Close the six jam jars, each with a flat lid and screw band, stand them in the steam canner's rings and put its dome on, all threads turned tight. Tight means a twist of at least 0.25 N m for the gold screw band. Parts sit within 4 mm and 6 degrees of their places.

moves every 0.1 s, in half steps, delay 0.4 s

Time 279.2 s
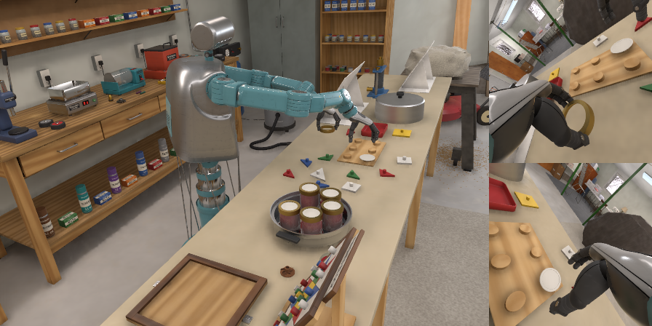C526 R614677645499600501599501484081t515499624i524595625m506595626e538613595 L586683704500600501400500498066t515494624i523414625m506414625e505627751

R501524498
hold
hold
hold
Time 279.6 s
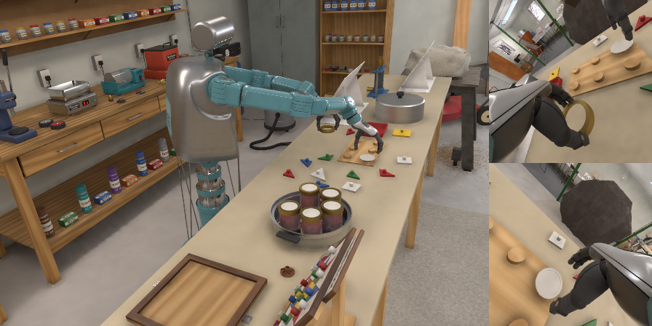C526 R619688643500600500588501452081t515499624i524595625m506595626e541619609 L586683704500600501400500498066t515494624i523414625m506414625e505627751

hold
R505510512
R508518521
R508524521
R505526510
R501528503
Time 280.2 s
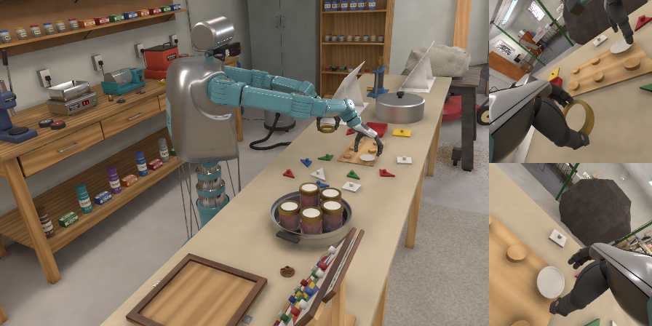C526 R619690643500600500588500452081t515499624i524595625m506595626e541621611 L586683704500600501400500498066t515494624i523414625m506414625e505627751

R500526500
hold
R500506500
hold
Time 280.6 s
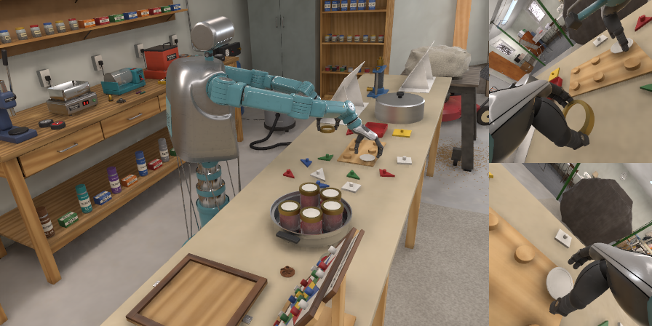C526 R620694646500600500588500452081t515499624i524595625m506595626e542624617 L586683704500600501400500498066t515494624i523414625m506414625e505627751

Rt500503500i500496500m500498500
Rt500505500i500494500m500495500
Ri500494500
Rt500505500i500494500m500495500 Lt501465494
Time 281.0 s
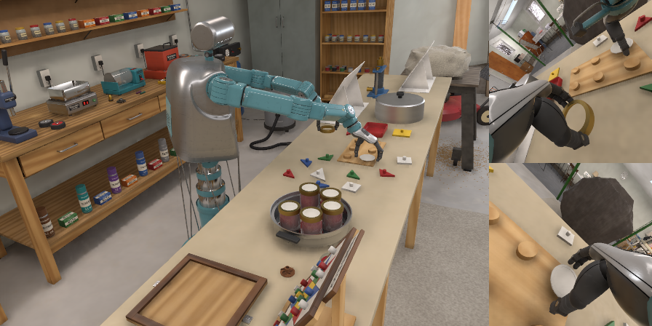C526 R620698646500600500588500452081t515499624i524595625m506595626e541625618 L586683704500600501400500498066t515494624i523414625m506414625e505627751

Rt500505500i500494500m500495500
Rt500505500i500494500m500495500
Rt500505500i500494500m500495500
Rt500499500i500499500m500495500
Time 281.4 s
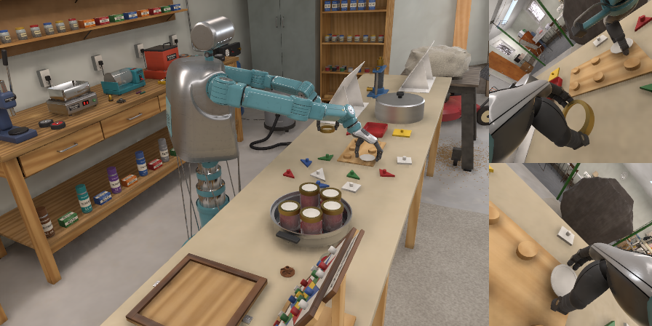C526 R620698646500600500588500452072t515503624i524589625m506591626e541626618 L586683704500600501400500498066t515494624i523414625m506414625e505627751

Rt500499500m500495500
Rm500495500
Rt501504500i500499500m500500499
hold
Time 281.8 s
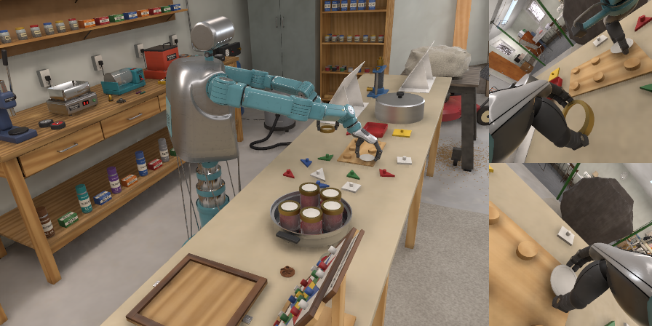C526 R620698646500600500588500452063t515507624i524584625m506585626e541626618 L586683704500600501400500498065t514494624i523414625m506414625e505627751

Rt500504500
hold
hold
R500480500 L500476500
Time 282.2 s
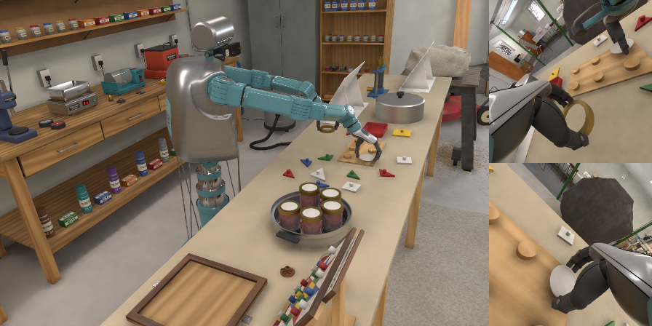C526 R620698646500600500588500452063t515506624i524584625m506583625e541626618 L586683704500600501400500498065t514494624i523414625m506414625e505627751

R500460500 L500452500e506470513
R500442500 L500428500e508456515
R500436500 L499420502
R500422500 L500428500
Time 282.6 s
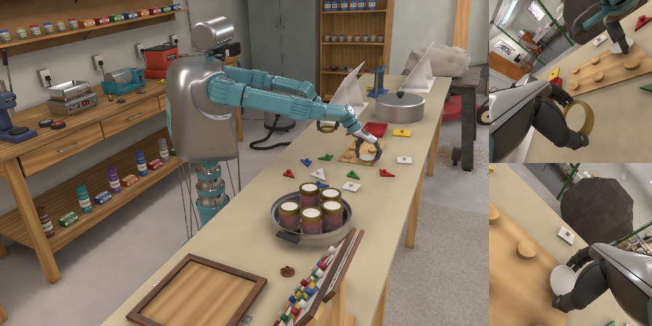C526 R620697646500600500588500452063t515506624i524584625m506584625e541626618 L586683704500600501400500498065t514494624i523414625m506414625e505627751

R499412502e504452480 L500448500
R500404500e504446482 L500472500
R500402500
R500408500
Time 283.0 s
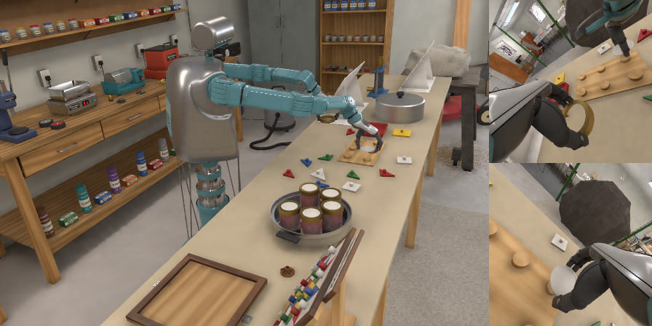C526 R620685646500600500588500452063t515506624i524584625m506584625e542620614 L586668704501600501400501498065t514494624i523414625m506414625e507620753

R500416500
R500436500 Lt503465495
R500456500
R500478500
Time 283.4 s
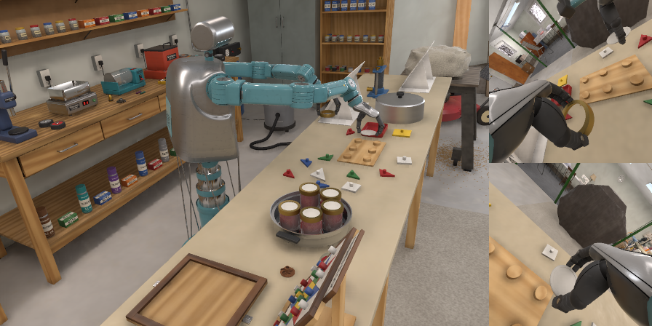C526 R620665646500600500588500452063t515506624i524584625m506584625e543610610 L586663704500600501400500498065t514494624i523414625m506414625e507616754

hold
hold
R500500500 B500499499
B497495495
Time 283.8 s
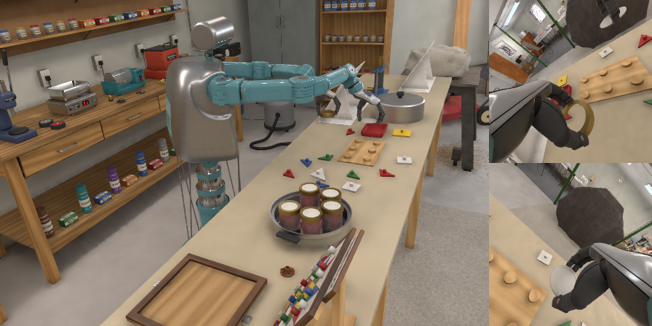C526 R620653646500600500587500452063t515506624i524584625m506584625e543605609 L586663704500600501400500498066t514494624i523414625m506414625e507616754

B493487488
B488478479
B484469470
B480461463
B476455457
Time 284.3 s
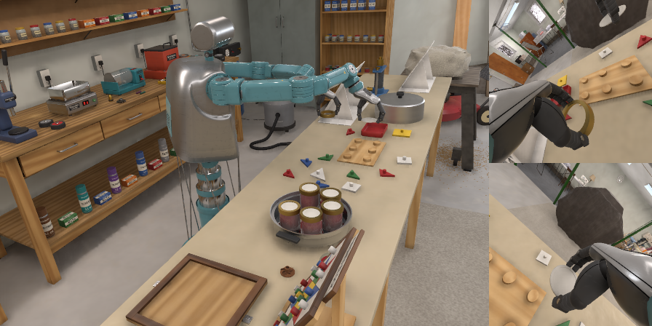C526 R619653643500600500587500451063t515506624i524584625m506584625e541604605 L586663702500600500400500499066t514494624i523414625m506414625e508616750

B472450452
B469446447
B468443444
B468442443
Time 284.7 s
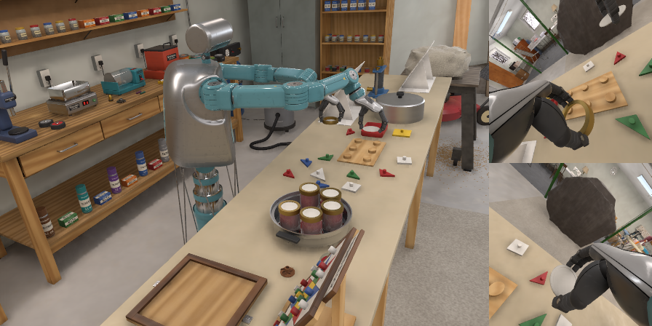C526 R612653609500600500582500442063t515506624i524584625m506584625e529604576 L584663670500600500400500509066t514494624i523414625m506414625e511616723

B468442444
B468444446
B470447448
Lt504464495 B473452452
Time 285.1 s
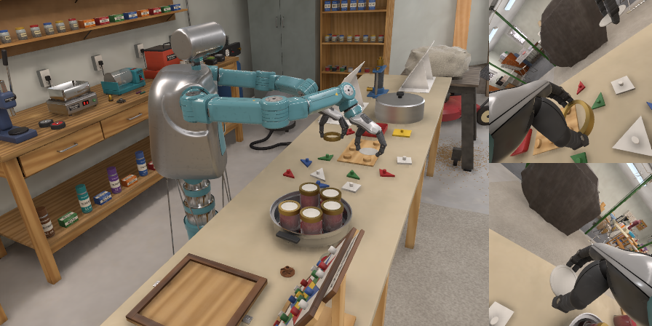C526 R595653561500600500573500431063t515506624i524584625m506584625e511604544 L576663626500600501403500523066t514494624i523414625m506414625e512616693

B477457458
B481464465
B485471473
B489480481
